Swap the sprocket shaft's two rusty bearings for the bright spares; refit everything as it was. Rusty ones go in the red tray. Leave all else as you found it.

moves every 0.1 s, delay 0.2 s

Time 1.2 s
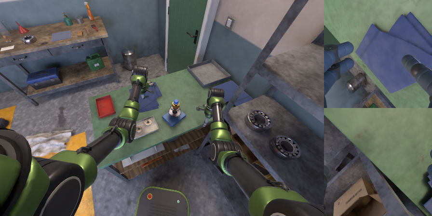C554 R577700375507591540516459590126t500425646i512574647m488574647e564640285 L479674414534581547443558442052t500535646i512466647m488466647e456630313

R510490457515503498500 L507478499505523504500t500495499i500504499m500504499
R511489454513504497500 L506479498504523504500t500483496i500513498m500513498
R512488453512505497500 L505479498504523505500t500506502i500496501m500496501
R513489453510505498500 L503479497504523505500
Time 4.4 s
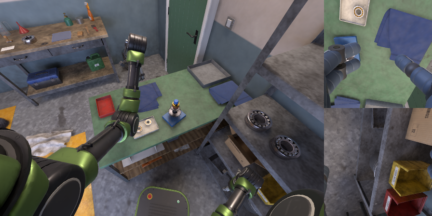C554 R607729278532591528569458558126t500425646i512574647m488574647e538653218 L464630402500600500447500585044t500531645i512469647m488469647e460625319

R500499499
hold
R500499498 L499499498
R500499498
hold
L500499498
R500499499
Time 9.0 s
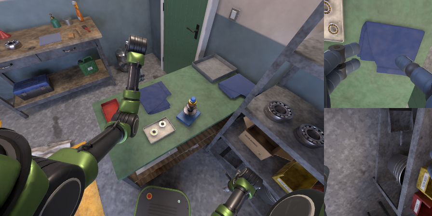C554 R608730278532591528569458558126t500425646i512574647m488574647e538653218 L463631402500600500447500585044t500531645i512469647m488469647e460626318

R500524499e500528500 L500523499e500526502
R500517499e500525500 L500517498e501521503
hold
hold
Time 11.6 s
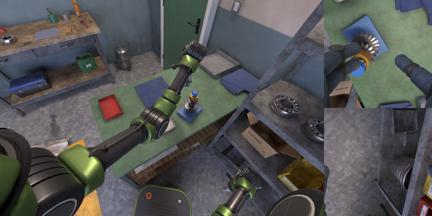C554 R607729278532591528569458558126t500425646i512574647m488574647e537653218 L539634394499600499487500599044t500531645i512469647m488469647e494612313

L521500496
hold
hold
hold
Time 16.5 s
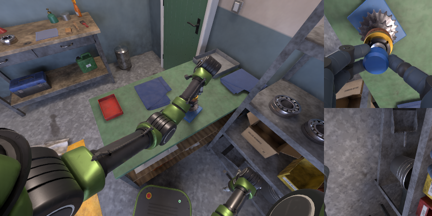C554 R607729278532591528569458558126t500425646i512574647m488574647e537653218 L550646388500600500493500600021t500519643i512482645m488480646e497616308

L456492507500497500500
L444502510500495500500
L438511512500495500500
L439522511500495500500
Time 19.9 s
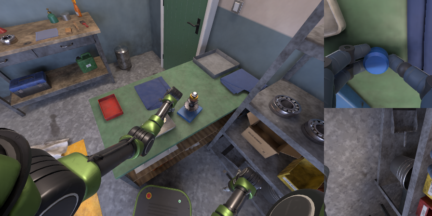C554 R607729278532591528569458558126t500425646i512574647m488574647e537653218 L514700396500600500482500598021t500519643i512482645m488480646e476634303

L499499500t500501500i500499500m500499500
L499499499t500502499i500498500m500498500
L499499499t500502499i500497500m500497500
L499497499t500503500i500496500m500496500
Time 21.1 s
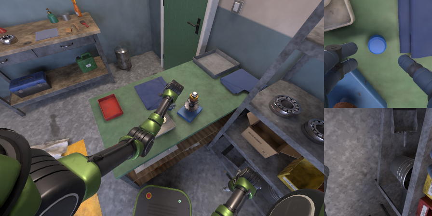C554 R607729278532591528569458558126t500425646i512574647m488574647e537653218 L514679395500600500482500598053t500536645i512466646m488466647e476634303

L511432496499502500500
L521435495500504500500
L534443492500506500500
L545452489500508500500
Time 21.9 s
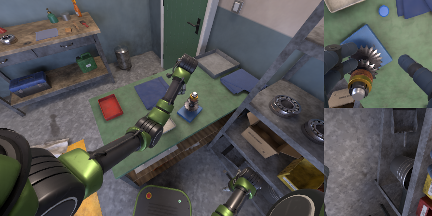C554 R607729278532591528569458558126t500425646i512574647m488574647e537653218 L531644392500600500492500600053t500536645i512465646m488466647e489622309

L543502490500507500500
L525511493500504500500
L509513496
L502507498500501499500
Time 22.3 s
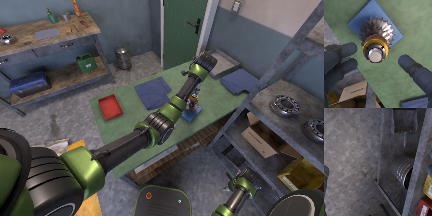C554 R607729278532591528569458558126t500425646i512574647m488574647e537653218 L549642388499600500502500600053t500536645i512465646m488466647e496616309

L499503499
hold
hold
hold
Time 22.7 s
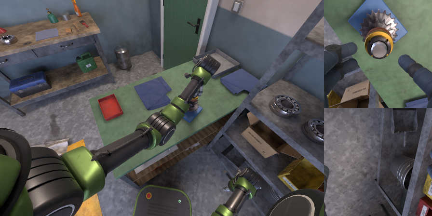C554 R607729278532591528569458558126t500425646i512574647m488574647e537653218 L550645388500600500503500600053t500536645i512465646m488466647e497616308

L499505499
L499512499
L498518499
L498520499
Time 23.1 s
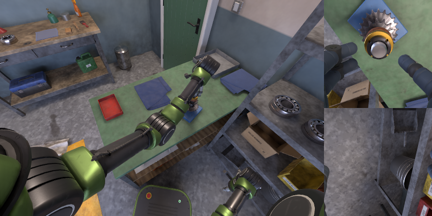C554 R607729278532591528569458558126t500425646i512574647m488574647e537653218 L550646388500600500503500600053t500536645i512465646m488466647e496617308

L499518500
L499514500
L499509499
hold
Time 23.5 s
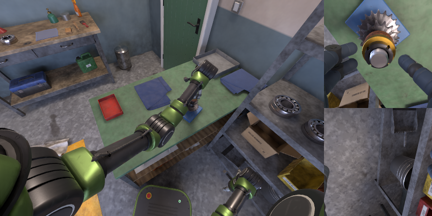C554 R607729278532591528569458558126t500425646i512574647m488574647e537653218 L550653388500600500503500600053t500536645i512465646m488466647e495618307

hold
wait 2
Lt500492500i500508500m500508500
Lt500488500i500512500m500512500
Lt500488500i500512500m500512500
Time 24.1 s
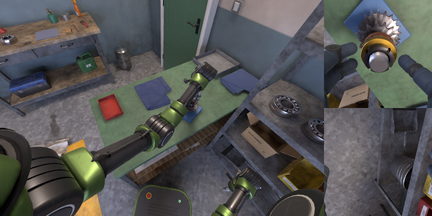C554 R607729278532591528569458558126t500425646i512574647m488574647e537653218 L550654388500600500503500600050t500534646i512467647m488467647e495619307

Lt500496499i500503499m500503499
Lt500489496i500506498m500506498
Lt500479491i500513495m500514495
Lt500473488i500518494m500519493
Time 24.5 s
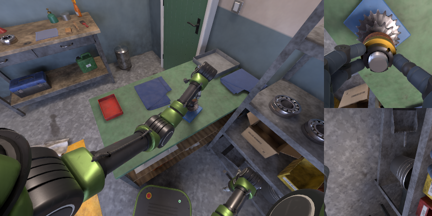C554 R607729278532591528569458558126t500425646i512574647m488574647e537653217 L550654388500600500503500600033t500526645i512476646m488476646e495619307

hold
L499498498500496500500t500472488i500519493m500523492
L499498498501490500500
L499498498501484500500m500521493
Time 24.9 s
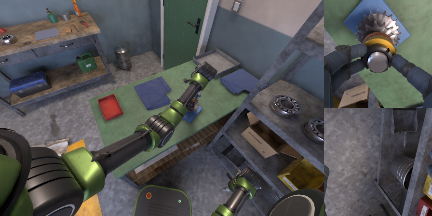C554 R607729278532591528569458558126t500425646i512574647m488574647e537653217 L550654388500600499503501600030t500525644i512478645m488476646e495619307

L499498498501480500500
L499498498500478500500
L499498498500478500500
L499498498500478500500
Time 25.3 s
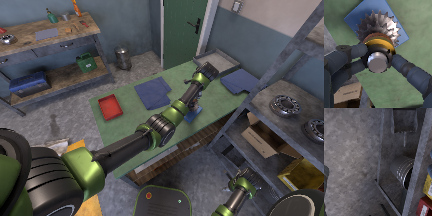C554 R607729278532591528569458558126t500425646i512574647m488574647e537653217 L550654388500600500483500599029t500525644i512479645m488477646e497616307

L499498498501477500500
L499498498501477500500
L499498498500477500500
L499498498500478500500
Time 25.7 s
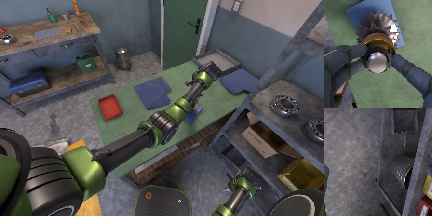C554 R607729278532591528569458558126t500425646i512574647m488574647e537653217 L550654388500600500460500592029t500525644i512479645m488477646e500612308

L499498498500478500500
L499498498500481500500
hold
hold
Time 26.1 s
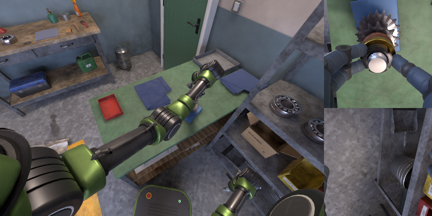C554 R607729278532591528569458558126t500425646i512574647m488574647e537653217 L550654388500600500442501581029t500525644i512478645m488477646e502607310

hold
hold
Lt500479492i500515495m500516495
Lt500493498i500505499m500506499
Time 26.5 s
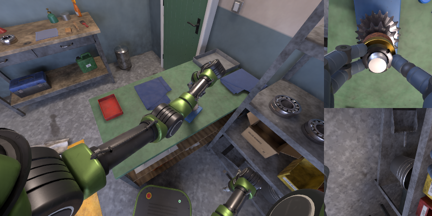C554 R607729278532591528569458558126t500425646i512574647m488574647e537653217 L550654388500600499436501576030t500525644i512478645m488477646e503605311

Lt500501500i500499500m500499500
Lt500502500i500498500m500498500
Lt500502500i500497500m500497500
Lt500503500i500496500m500496500
L498499499t500513500i500487500m500487500
Lt500521501i500479501m500479501
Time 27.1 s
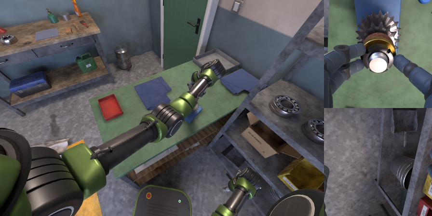C554 R607729278532591528569458558126t500425646i512574647m488574647e537653218 L550654388500600499436501577037t500529645i512475646m488474646e503605311

Lt500517501i500481501
Li500487500m500488500
Li500494500
hold
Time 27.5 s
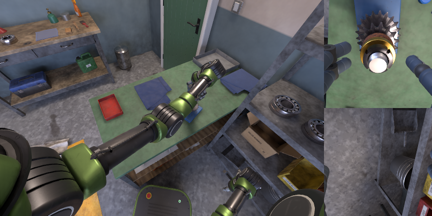C554 R607729278532591528569458558126t500425646i512574647m488574647e537653218 L550654388500600499436501577077t500548646i512454647m488454647e503605311

L500499497
L508499489
L514499480
L509499471501501500500
L500499466501503500500
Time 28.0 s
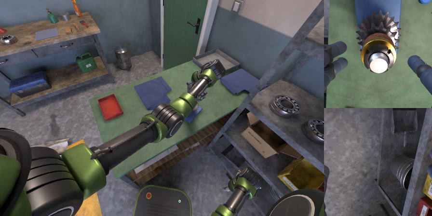C554 R607729278532591528569458558126t500425646i512574647m488574647e537653217 L552654386500600499436501577079t500549646i512452647m488452647e504606310

L500500464500504501500
L509499465500505500500t500495500
L522499475500505500500t500493500
L532499488500506500500t500491500
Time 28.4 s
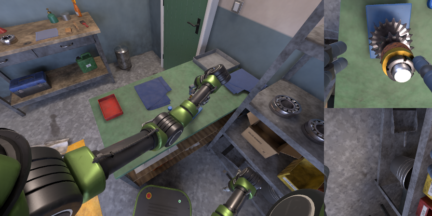C554 R607728278532591528569458558126t500425646i512574647m488574647e537653217 L553654377500600500438500578085t500555645i512452647m488452647e503615303

L532499508500506500500t500492500
L525499524500507499500
L506500530499506500500t500501500
L489498529500505499500t500503500
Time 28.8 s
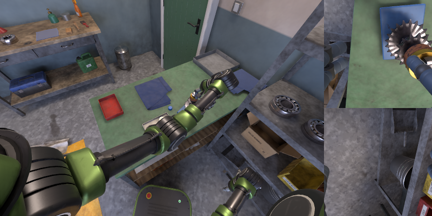C554 R607729278532591528569458558126t500425646i512574647m488574647e537653218 L563654375499600500442499582076t500545645i512452647m488452647e508608305

L473498519500505499500t500505501
L463499507500505500500
L461499491500504500500t500508500
L464500475500503501500t500504500
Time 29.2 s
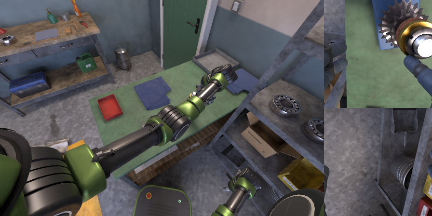C554 R606729277532591528569458558126t500425646i512574647m488574647e536653217 L559653383501600500449500586078t500548646i512452647m488452647e505607307

L483499464500503500500
L501499463500504500500t500495500
L519500472500504500500t500494500
L529500484500505500500t500492500
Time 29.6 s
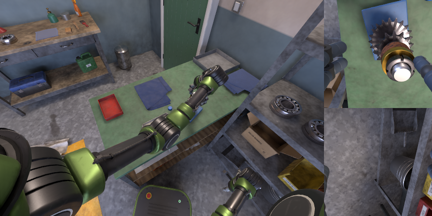C554 R608728278532591528569457558126t500425646i512574647m488574647e538653218 L552653375500600500452500588086t500556645i512452647m488452647e501620301

L532499502500505500500t500492500
L530499518500507499500
L513500529499506500500
L495499531500506500500t500503500
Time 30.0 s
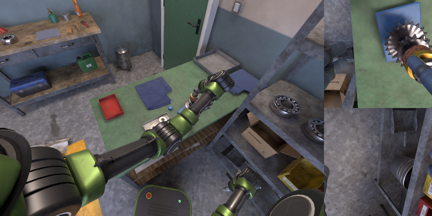C554 R607729278532591528569458558126t500425646i512574647m488574647e537653218 L560654374500600500456500590075t500545645i512452647m488452647e505615302

L477498523500506499500
L466498512500505499500t500505501
L461499496500504500500t500507501
L462500480500503501500t500503500
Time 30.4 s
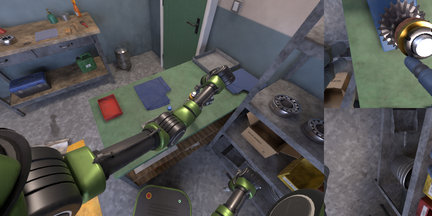C554 R607729278532591528569458558126t500425646i512574647m488574647e536653217 L559653381501600500462500593075t500545645i512452647m488452647e502612305

L478500467500503500500
L495499462500504500500t500495500
L514499468500505500500t500493500
L527499479500505500500t500492501
